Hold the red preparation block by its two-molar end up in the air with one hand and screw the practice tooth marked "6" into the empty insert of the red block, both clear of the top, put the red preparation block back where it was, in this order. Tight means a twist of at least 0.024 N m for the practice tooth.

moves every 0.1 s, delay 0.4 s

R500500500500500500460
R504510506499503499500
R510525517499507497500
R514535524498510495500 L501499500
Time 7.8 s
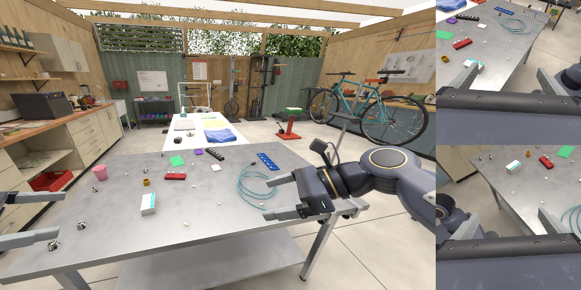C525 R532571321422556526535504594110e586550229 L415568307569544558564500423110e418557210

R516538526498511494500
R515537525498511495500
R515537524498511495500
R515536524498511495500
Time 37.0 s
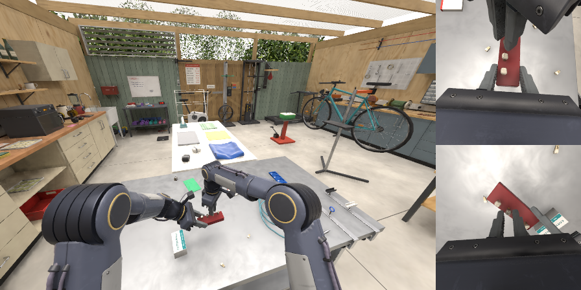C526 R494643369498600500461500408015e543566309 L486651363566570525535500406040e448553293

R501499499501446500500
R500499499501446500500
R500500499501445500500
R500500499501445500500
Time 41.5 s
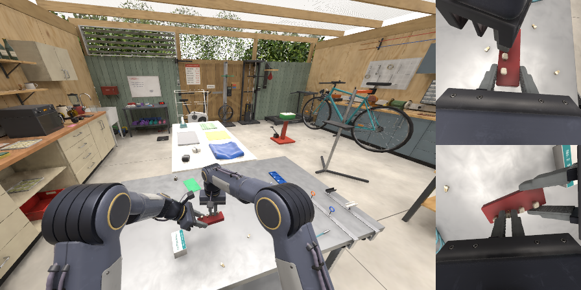C526 R495646369499600501400499506010e535563305 L486650363567570525535500406040e448553293

R501499498
hold
hold
R501498499500499500500
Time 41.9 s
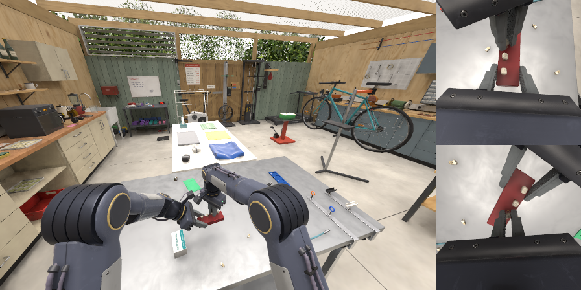C526 R494645369499600500419499559010e531563303 L485650363566570525535500406040e448553293

R501494499500494500500
R501491499500486500500
R500493499501470500500
R500496499501455500500
R501499499500450500500
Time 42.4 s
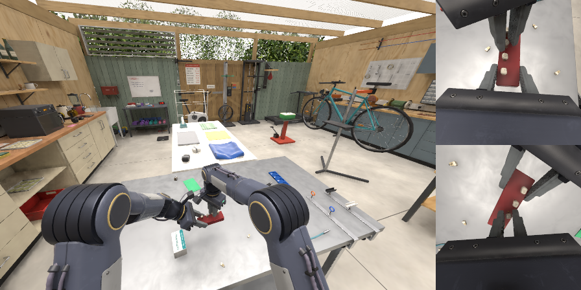C526 R495645369499600500419499559015e531562303 L486650363566570525535500406040e448553293

R501500499500448500500
R501500499501447500500
R500499499501448500500
R500499499501447499500
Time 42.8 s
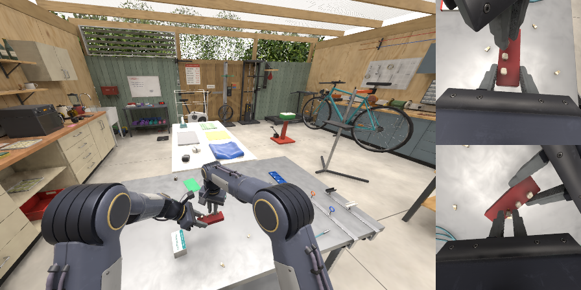C526 R494643369499600501402499521015e534562304 L486650363566570525535500406040e448553293

R501499499501448499500
R501499499500448500500
R501499499500448500500
R500500499501447500500
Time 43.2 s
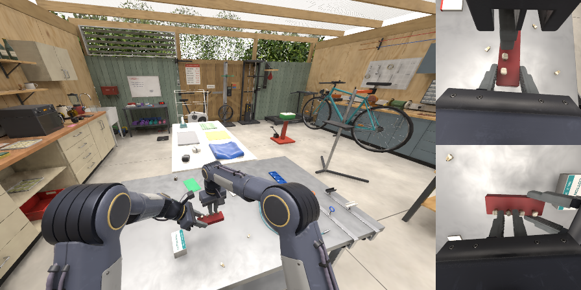C526 R494643369499600501416499445015e539564307 L486650363566570525535500406040e448553293

R500500498501447500500
R500499498501448499500
R501499499501448499500
R500499499500448500500
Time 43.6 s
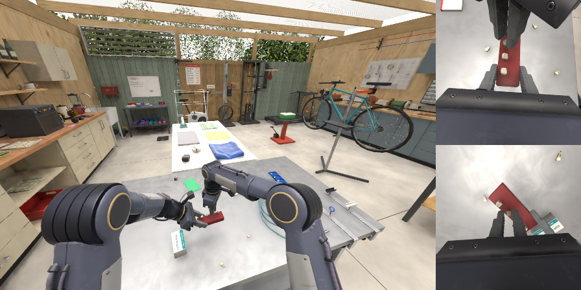C526 R495643369499600500479500402015e544566310 L485650363566570525535500406040e447553293

R501499499500447500500
R500499499501449500500
R500500499501449500500
R501500499500447500500
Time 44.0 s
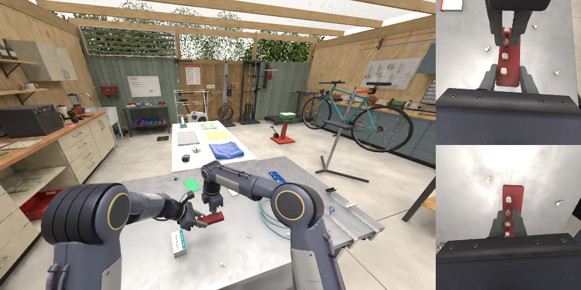C526 R494643369499600501555501416015e547568312 L486650363566570525535500406040e448553293

R501499499500448500500
R500499499501447500500
R500499499501450500500
R500499499501469500500
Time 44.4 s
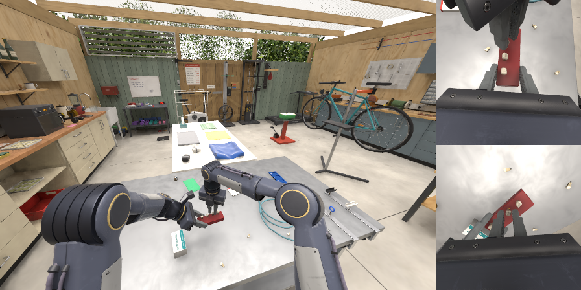C526 R494643369499600501598501480015e551571315 L486650363566570525535500406040e448553293

hold
R501499498500499500500
hold
hold
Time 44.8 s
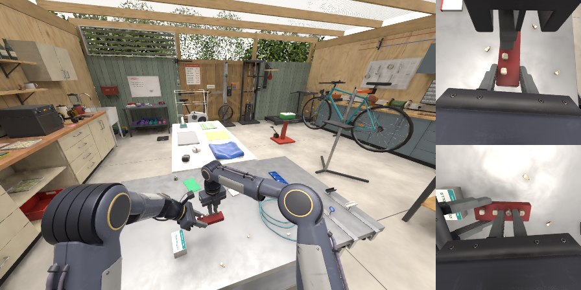C526 R495643369499600500584500554015e554574317 L486650363566570525535500406040e448553293

hold
R500505499
R499509500500500500495
R500507500
hold
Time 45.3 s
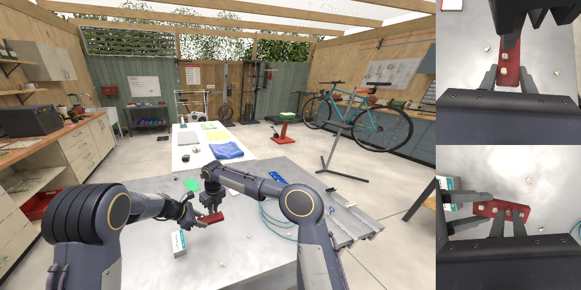C526 R495643369499600501579500562015e554574317 L486650363566570525535500406040e447553293

hold
R500499498500500500497
hold
R500499499500504500497
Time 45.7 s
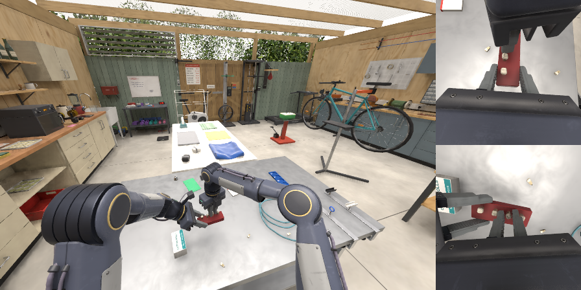C526 R494646369499600500579501562015e554575318 L486650363566570525535500406040e448553293

R500499499500522500500
R500499499500543500500
R500499498500553500500
R500499498500553500500
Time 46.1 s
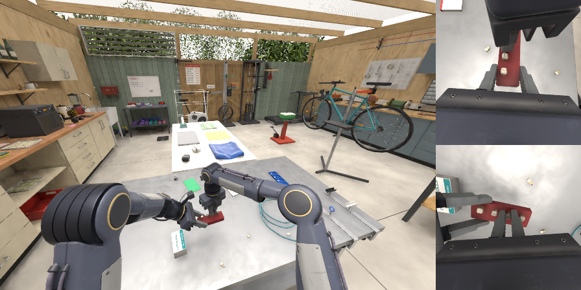C526 R494646369499600500579501562010e554575318 L485650363566570525535500406040e447553293

R500499499500554501500
R500499499500553501500
R500499499499554500500
R500499499499555500500
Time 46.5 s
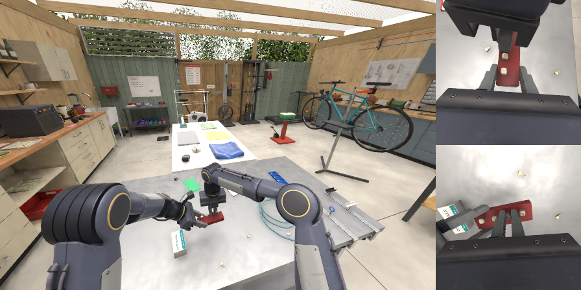C526 R494646369499600501599501514010e552573316 L485650363566570525535500406040e447553293

R500499499500554500500
R500499499500554500500
R500499499500553500500
R500499499500553500500
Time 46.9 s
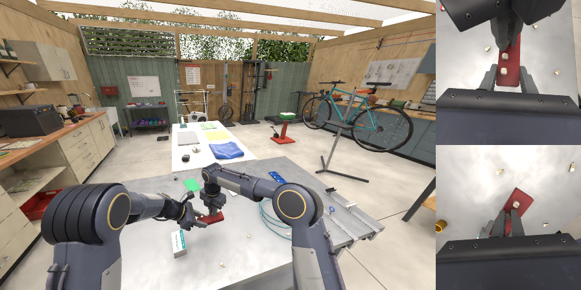C526 R494646369499600500578501437010e548569314 L485650363566570525535501406040e447553293

R500499499500554501500
R500499499500554501500
R500499499500553500500
R500499499500553500500
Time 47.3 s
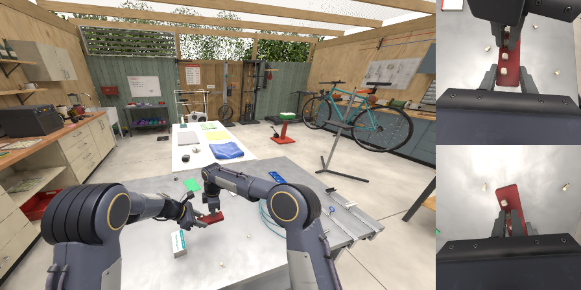C526 R494646369499600500508500400010e544567311 L485650363566570526536501407040e447553293

R500499499500554500500
R500499499500554501500
R500499499500554501500
R501499499499553500500
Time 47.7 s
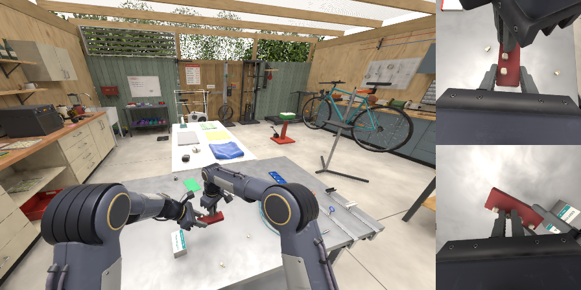C526 R494646369499600500433500426010e539565308 L485650363566570526536500407040e447553293

R500499499499554500500
R500499499500551500505
R500499499501531500500
hold
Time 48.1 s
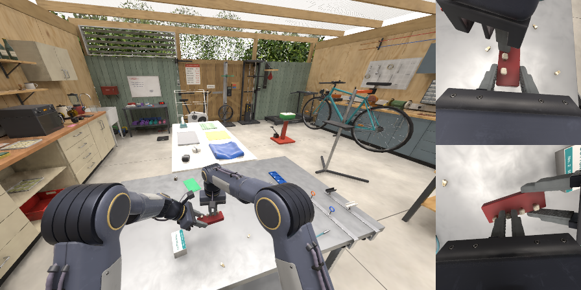C526 R494646369499600501400499497010e535563305 L485650363566570526536500407040e448553293

R501499499500501500500
R501499499500499500500
R501495499500494500500
R501490499500486500500
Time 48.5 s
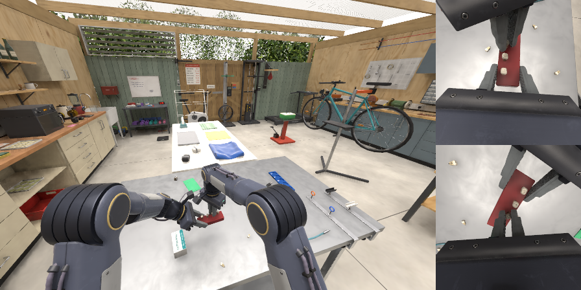C526 R494646369499600501420499561010e530562303 L485650363566570526536500407040e448553293

R501492499500470500500
R501497499500455500500
R501499499501449500500
R501499499501447500500
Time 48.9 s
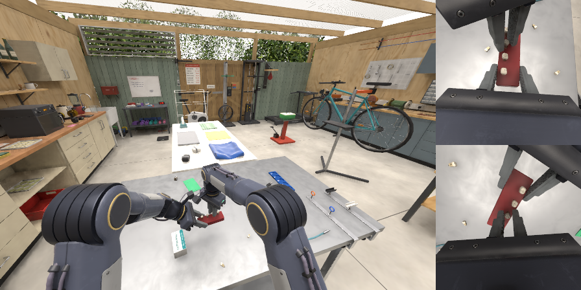C526 R494645369499600501419499559015e530562302 L486650363566570525535500406040e448553293

R501499499500447500500
R500499499500448500500
R500499499501448500500
R500499498501448500500
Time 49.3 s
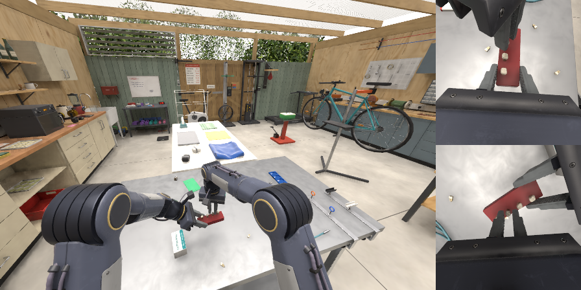C526 R494643369499600501400499504015e534562304 L486650363566570525535500406040e448553293

R501499499501448500500
R501500499501447500500
R501500499500446499500
R500500499500447499500
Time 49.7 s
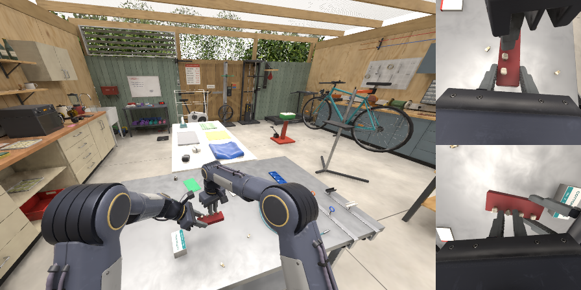C526 R494643369499600500427500431015e539564307 L486650363566570525535500406040e448553293

R500499499501448500500
R501499498501447500500
R501499499501447500500
R500499499500448500500
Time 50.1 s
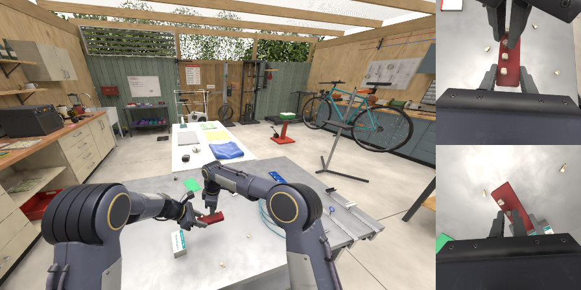C526 R494643369499600500499500400015e544566310 L485650363566570525535500406040e447553293

R500499499500448500500
R500499499501447500500
R500499499501447500500
R501500499501448500500
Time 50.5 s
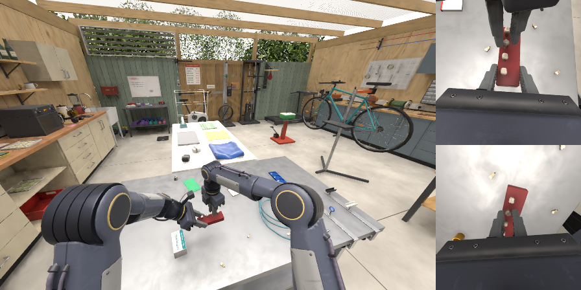C526 R494643369499600501570501429015e548568312 L486650363566570525535500406040e447553293

R501500499501447500500
R501499498500451500500
R500499498500470500500
R500499499500489500500
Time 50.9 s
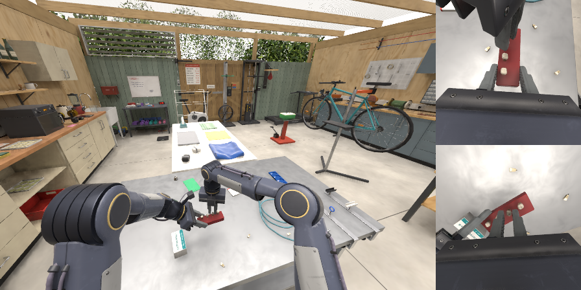C526 R494643369499600500599501490015e551571315 L486650363566570525535500406040e448553293

hold
hold
hold
hold
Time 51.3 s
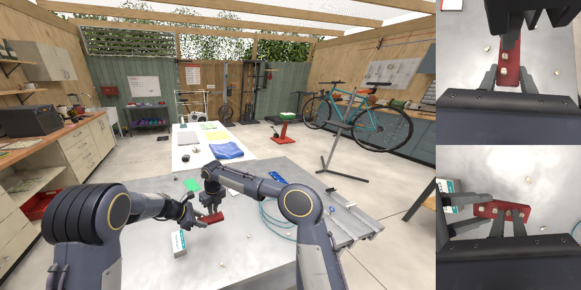C526 R494643369499600500580501561015e553574317 L485650363566570525535500406040e447553293

hold
R500499499
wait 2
R500505498
R501509498500500501495
R501507499
hold
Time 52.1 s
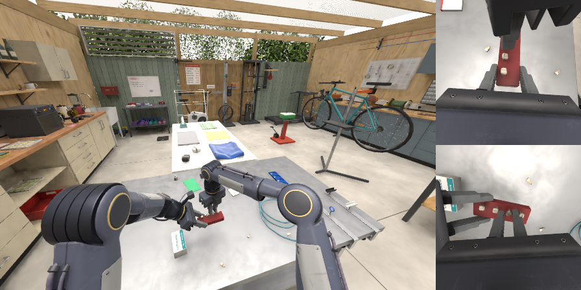C526 R494643369499600500579501562015e553574317 L486650363566570525535500406040e447553293

R500500498500500500497
hold
R500499499500500500497
R500499499500504500500
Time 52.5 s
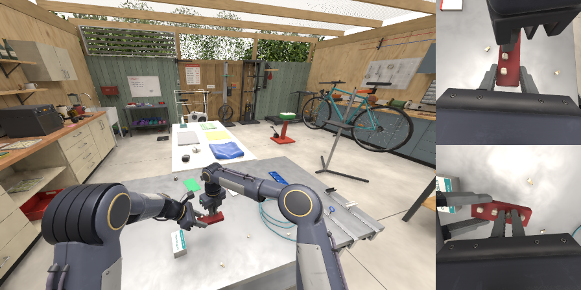C526 R494646369498600500579501562011e554575318 L485650363566571525535500406040e447553293

R500500499500522500500e499500500
R500500499500543500500
R500500499499553500500
R500499499499553500500
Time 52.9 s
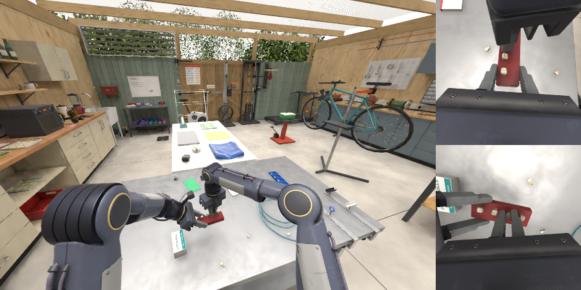C526 R494645369498600500579501561010e554575318 L485650363566571525535500406040e448553293

R500499498499553500500
R500499498500554500500
R500500499500555500500
R500500499499554500500
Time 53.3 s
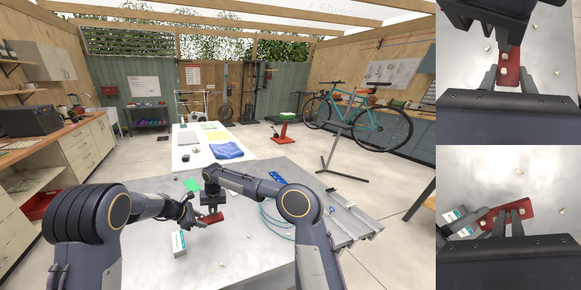C526 R494646369498600500600502503010e552573316 L485651363566571525535500406040e448553293

R501500499499553500500
R501499499499553500500
R501499498499554500500
R500499499499554500500
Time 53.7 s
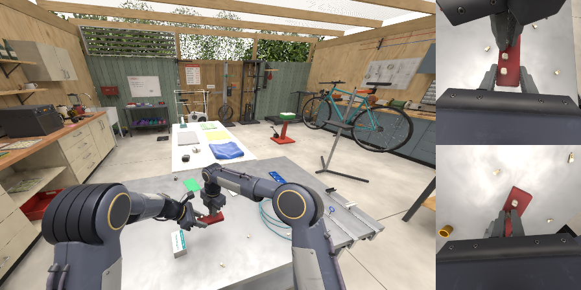C526 R494646369498600500570501429010e549569313 L485651363566571525535500406040e448553293

R500500499499555500500
R500500499499554500500
R501499498499553500500
R501499498499554500500
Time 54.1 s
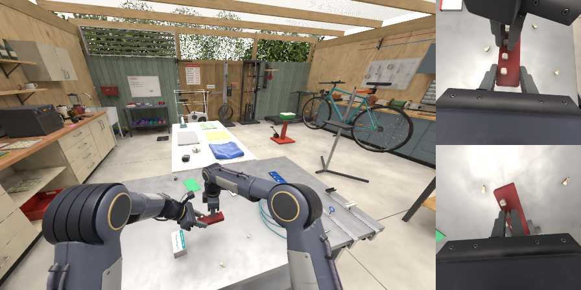C526 R494646369498600500498500400010e545567311 L486651363566571525535500406040e448553293

R500499498499554500500
R500500499499553500500
R500500499499553500500
R500499498499553500500
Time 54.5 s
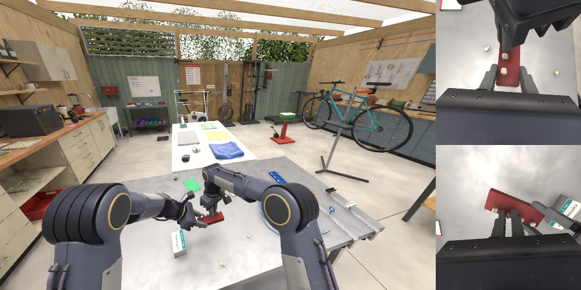C526 R495646369498600500426499433010e540564308 L486650363566571525535500406040e448553293

R500499498499554500500
R500499498499550500505
R500500499500530500500
R500500499500511501500
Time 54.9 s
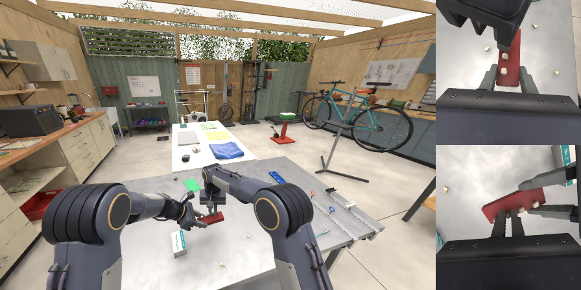C526 R494646369499600500400499507010e535563305 L485651363566571525535500406040e448553293

hold
hold
hold
R501498499501499500500
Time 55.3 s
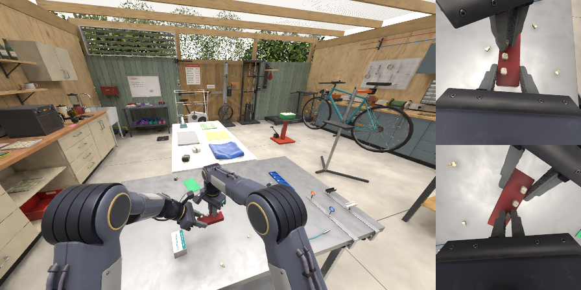C526 R494646369499600500421499561010e530562303 L485651363566571525535501406040e448553293

R501494499501494500500
R501490499500486500500
R501492499500470500500
R501496499501456500500
R501498499501449500500
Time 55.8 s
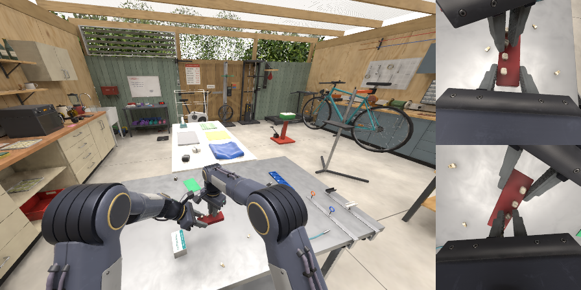C526 R494646369498600500421498561015e531562303 L486650363566570525535500406040e448553293

R501499499501447500500
R500500499501447500500
R501500499501446500500
R501499499501447500500
